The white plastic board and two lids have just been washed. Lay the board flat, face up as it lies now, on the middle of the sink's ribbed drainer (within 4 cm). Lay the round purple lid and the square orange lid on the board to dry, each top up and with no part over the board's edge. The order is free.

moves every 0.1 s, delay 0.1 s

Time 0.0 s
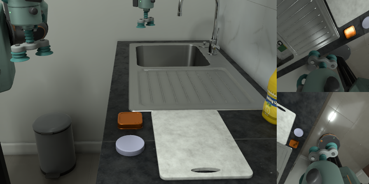C524 R449536374500600500431501428040e373479386 L503548489499600500431499427040e434468467

hold
L502503496
L505507489
L509513479
L513518470
L516523463
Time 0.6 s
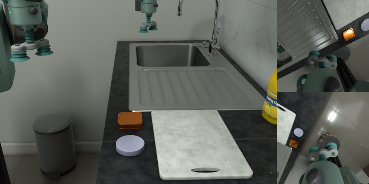C524 R449536374500600500431501428040e373479386 L506552483499600500431499427040e436469465

L519525458
L520527456
L520527455
L519527455
L520528455
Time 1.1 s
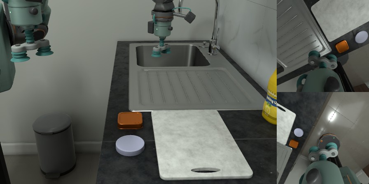C524 R449536374500600500431501428040e373479386 L516566461499600501431500427040e446477459

L520528455
L520527455
L520527456
L520528456
L519529456
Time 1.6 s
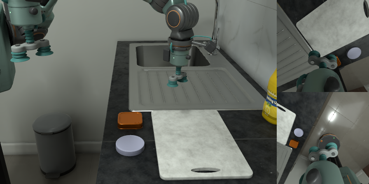C524 R449536374501600500431501428040e373479386 L528582435499600501431500427040e460493451

L519531457
L517532462
L514532469
L509528480499500498500
L504523490
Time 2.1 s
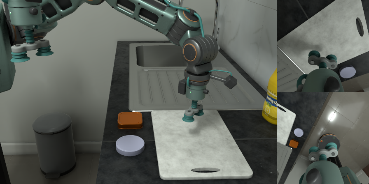C524 R449536374500600500431501428040e373479386 L535598417499600501431500427040e470512447

L501514497
L500506500
hold
hold
L500500500
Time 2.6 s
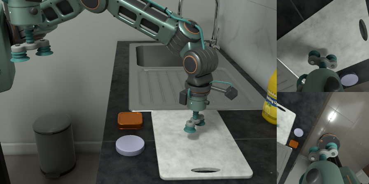C524 R449536374500600500431501428040e373479386 L536602416500600500431500427040e471514446

L499506500
L499513500500500500460
L500516500
L500516499
L500514500
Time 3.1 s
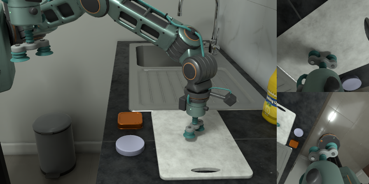C524 R449536374500600500431501428040e373479386 L536608416500600500431500427000e472518445

L499511500
L499507500
L500505499
hold
hold
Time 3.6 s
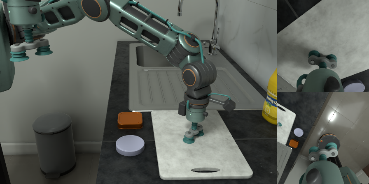C524 R448536374501600500431501428040e373479386 L536611416500600500431500427000e473520445

L500500500
L500494500
L500484500
L500474500
L499473500
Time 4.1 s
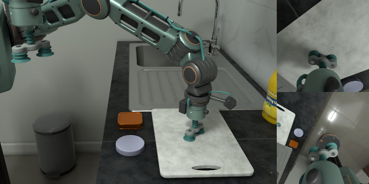C524 R449536373500600501431501428040e373479386 L536607416500600500431500427000e472518445

L499476500
L499485500
L500493500
hold
hold
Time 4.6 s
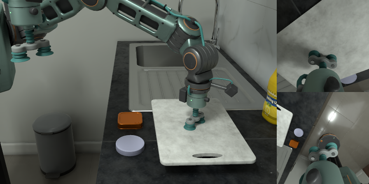C524 R449536374500600500431501428040e373479386 L536600416500600500431500427000e470513446

L500497508
L502495518
L503494530
L505493539
L505492547e503490512
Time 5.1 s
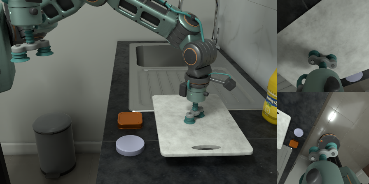C524 R449536373500600501431501428040e373479386 L537599428500600500431500428000e471509450

L506492552e503490514
L506494554
L506495555
L506495554
L506497555
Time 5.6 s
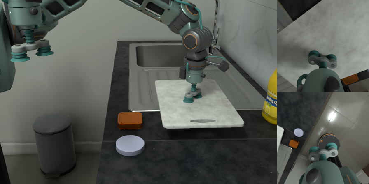C524 R449536374500600501431501428040e373479386 L540597453500600499431500428000e473505456

L506497554501499500500
L506498554
L506498554
L506499555
L506499555
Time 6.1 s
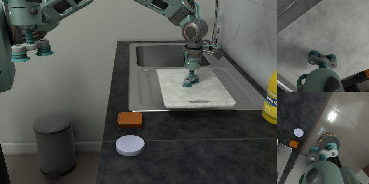C524 R449536374500600501431501428040e373479386 L544597482500600500431500427000e477504469

L506499554
L505502553
L505508551
L504517542
L504524531
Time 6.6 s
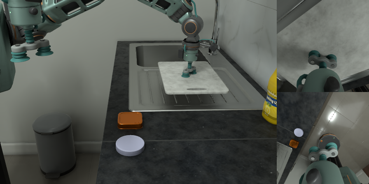C524 R449536374500600500431501428040e373479386 L547600510500600500431500427000e483508486

L502524516
R499500499 L500519505
L500512499
L499507499
L499504500
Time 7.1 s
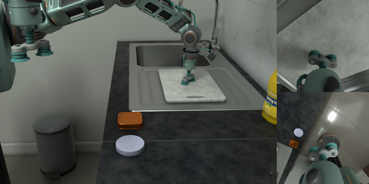C524 R449536373500600500431501428040e373479386 L548611516500600500432500427000e487517491

L499504500500500500500
hold
hold
L499506500500500500530
hold
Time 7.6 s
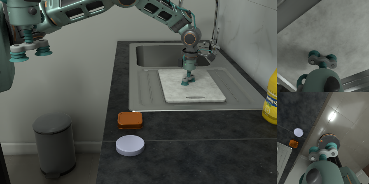C524 R448536373501600500431501428040e373479386 L548611516500600500432500427000e487518492

hold
hold
L500503500
hold
L500498500
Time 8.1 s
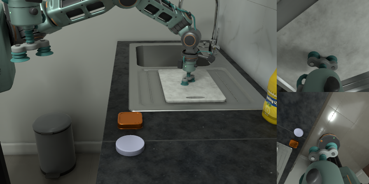C524 R449536374500600500431501428040e373479386 L547612516500600500432500427040e487518491

L500492500
L499484500
L497472496
L493463491
L484462479
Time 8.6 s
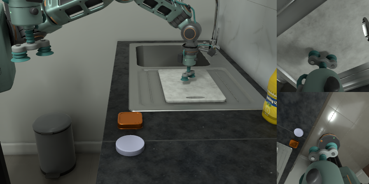C524 R449536374500600500431500428040e373479386 L547604515500600500431500427040e485513491

L476469469
L471479461
L469489457e478480457
L468496456
L467499456
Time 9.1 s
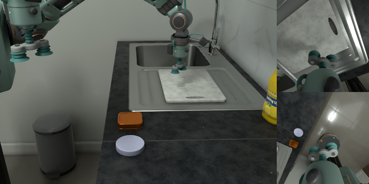C524 R449536374500600500431501428040e373479386 L533592497501600500432501427040e475498474

L467500455
L467501455
L467501455
L467501456
L467501456
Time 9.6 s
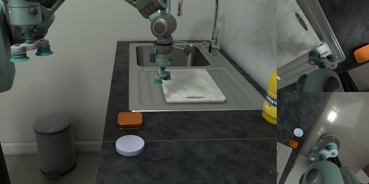C524 R449536374500600500431501428040e373479386 L516592473501600500432501427040e461492454

L467501456e470496471
L467503456e469498472
L468506457e471500475
L472511463e478501482
L478515471e488500491
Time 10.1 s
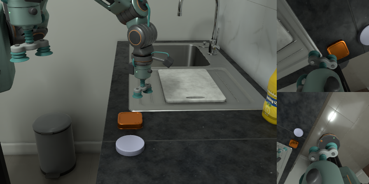C524 R449536373500600500431501428040e373479386 L498594450500600501432501427040e445490439

L487517483e499502497
L495516492
L499511498
hold
hold
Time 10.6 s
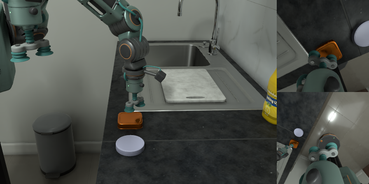C524 R449536374500600500431501428040e373479386 L494602444500600501432500427040e443492435

hold
hold
L500505501
L500510501499501500460
L500513501
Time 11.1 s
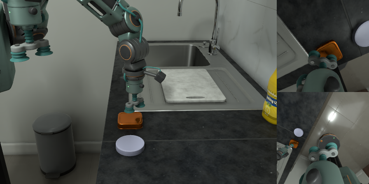C524 R449536374500600500431501428040e373479386 L494603444500600500431500427040e443492435

L500513501
L500511501
L501508500
L500506500
L500504500
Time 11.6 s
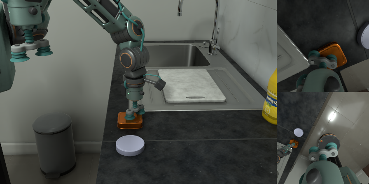C524 R449536373501600500431501428040e373479386 L494609444500600499431499428000e447496435

hold
hold
L500498500
L500492501
L500483501
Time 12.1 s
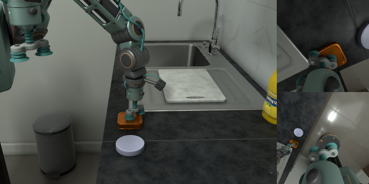C524 R449536373500600500431501428040e373479386 L494608444499600499431499428000e447496435

L499477500
L499476500
L500481500
L501489500
hold
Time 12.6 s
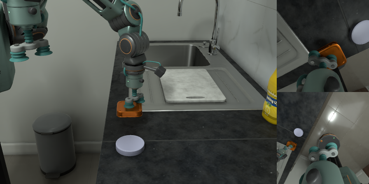C524 R448536374500600500431501428040e373479386 L494598444499600499431499428000e442489438

hold
L500500500502500499500
hold
hold
L505499508501500498500
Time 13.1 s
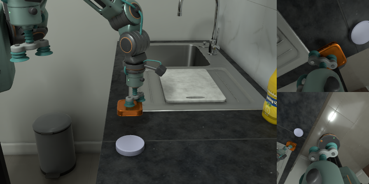C524 R449536373500600500431501428040e373479386 L494597444499600500431499428000e442489438

L510497517
L517494528
L523492536e519500517
L527492543e524501521
L529492547e525502524
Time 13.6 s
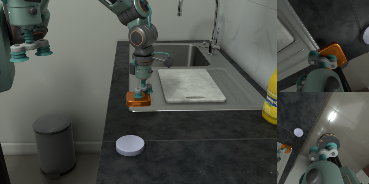C524 R448536374501600500431501428040e373479386 L502595457500600499431499428000e447488443

L530493549e526503527
L530495549502499499500e526505528
L531496549e527507529
L531498549e526510530
L531499549e526512532
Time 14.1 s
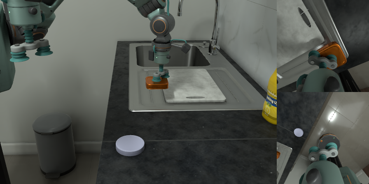C524 R449536374501600500431501428040e373479386 L518592483499600500431499427000e462489459

L530500549e524513533
L530500549e523514535
L530501549e522516538
L531501549e520517540
L531501549e518520542
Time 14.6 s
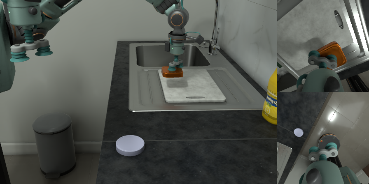C524 R449536373501600500431501428040e373479386 L534592509499600500431499427000e475496479

L530504548e517524542
L529509546
L525518539
L519526530502500497500
L511527516
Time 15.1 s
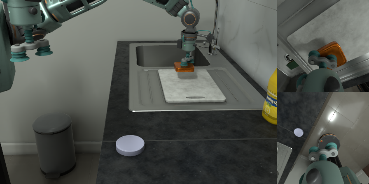C524 R449536374501600500431501428040e373479386 L550599534500600500431500427000e485514506

L505523504501500498500
L501516499
L500510499
L500506500
L500505500
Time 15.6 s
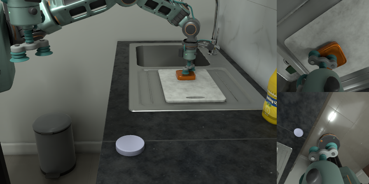C524 R449536373500600500431501428040e373479386 L551607535501600500431501427000e486519507

hold
hold
hold
L500503500500500499530
hold
